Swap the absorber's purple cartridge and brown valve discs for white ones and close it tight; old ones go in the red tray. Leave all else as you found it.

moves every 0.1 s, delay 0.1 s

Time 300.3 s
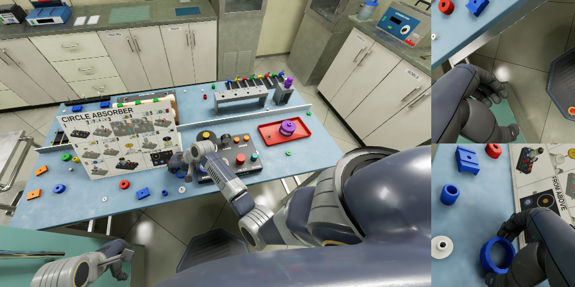C556 R460682328500600500402500522057t515511625i524582626m506583625r490543556l478542551e530632263 L429663240514588455527453416040t515481624i521426625m504426626r488425622l473423609e439602164 E482556

Rr500499503l501497504
Rr500499506l501499504
R502499499l501500502
Rt500501500l500500502
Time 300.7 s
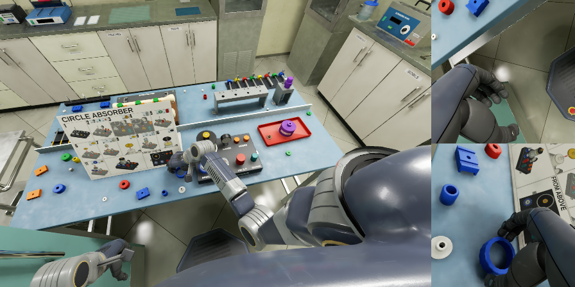C556 R460681328500600500402500522059t515510625i524583626m507583625r490541561l478540555e530632263 L429663240514588455527453416040t515481624i521426625m504426626r488425622l473423609e439602164 E482556

Rr500500502l500500502
Rr500500502
R501499500r500500502l501500502
R501496500
R501490499r500499501l500500502
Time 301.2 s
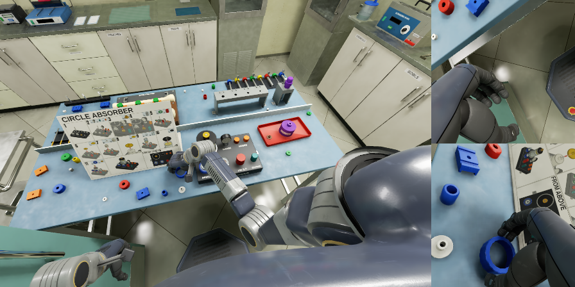C556 R460681328500600500402500522058t515511625i524583626m507583625r490541565l479539558e530632263 L429663240514588455527453416040t515481624i521426625m504426626r488425622l473423609e439602164 E482556

R502481499500501500500
R506470500500503500500
R512461501500507500500
R521459501500512500500
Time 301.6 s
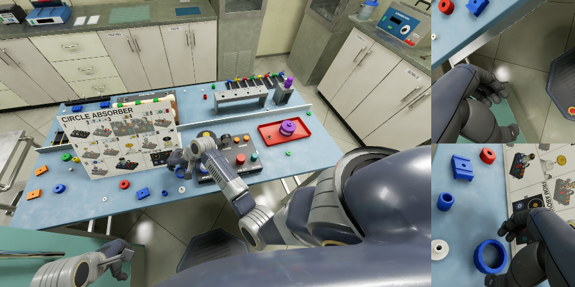C556 R462671328500600500403500525058t515511625i524583626m507583625r490540566l478540560e531633262 L429663240514588455527453416040t515481624i521426625m504426626r488425622l473423609e439602164 E482556

R529461502500515500500t500504500i499495500m500495500
R535465503500517500500
R539469503500517500500t500504500i500495500m500495500
R542473504499517500500t500504500i500496500m500496500
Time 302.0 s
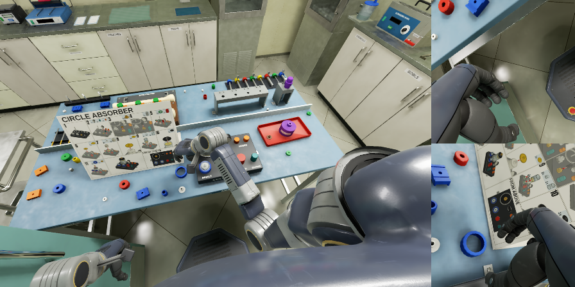C556 R474655329500600501412499547050t515514625i523579626m506579625r490540566l478540560e537634259 L429663240514588455527453416040t515481624i521426625m504426626r488425622l473423609e439602164 E482556

R545478505499517500500i500498500m500498500
R546484504500517500500t500501500i500499500m500499500
R547491504500518499500t500501500
R544499504500517499500
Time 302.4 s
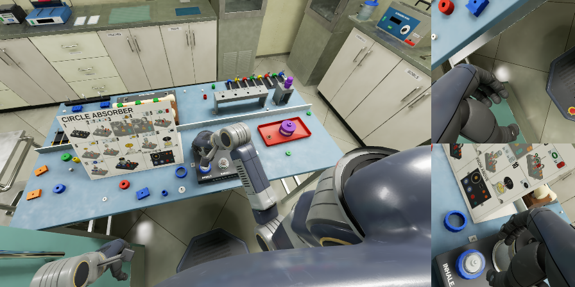C556 R494646331499600500427499568045t515517625i524576626m506576625r490540566l478540560e544634254 L429663240514588455527453416040t515481624i521426625m504426626r488425622l473423609e439602164 E482556

R537509503500517500500
R527518502500517500500
R517522501500515500500
R508519500500511500500
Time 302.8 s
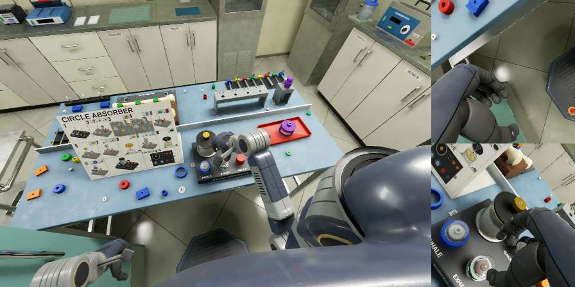C556 R508651332500600500447500585044t515517625i524576626m506576625r490540566l478540560e553633247 L429663240514588455527453416040t515481624i521426625m504426626r488425622l473423609e439602164 E482556

R502513500500507500500e513497496
hold
R500502500
hold
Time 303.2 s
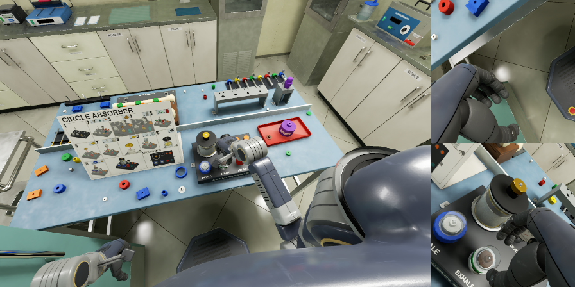C556 R509656332500600500454500589044t515517625i524576626m506576625r490540566l478540560e557633246 L429663240514588455527453416040t515481624i521426625m504426626r488425622l473423609e439602164 E482556

hold
R500499499
R500499499500501500500
hold
hold
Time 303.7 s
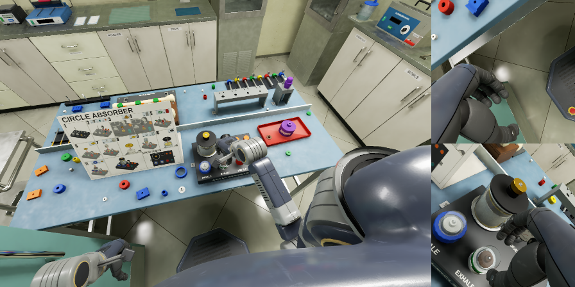C556 R509656332500600500455500589044t515517625i524576626m506576625r490540566l478540560e557633246 L429663240514588455527453416040t515481624i521426625m504426626r488425622l473423609e439602164 E482556

R499506500
R499512501
R500515501
R501515500
